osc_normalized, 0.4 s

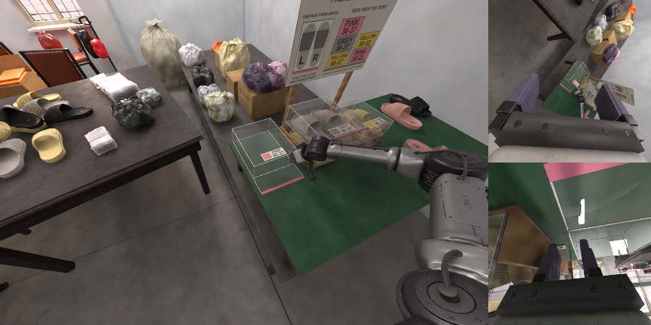R 492 -543 42, 49 -12 -87, 23 97 -1, 34. L 505 168 654, 55 -33 -76, 30 -77 56, 94. Base. Head -36 52. Camera 221 -44 661, 50 -36 -79, -59 -81 0

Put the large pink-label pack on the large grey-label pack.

[0.004, 0.002, -0.001, 0.000, 0.000, 0.000, 1.00, 0.000, 0.000, 0.000, 0.000, 0.000, 0.000, -1.00, 0.000, 0.000, 0.000, 0.000, 0.000]
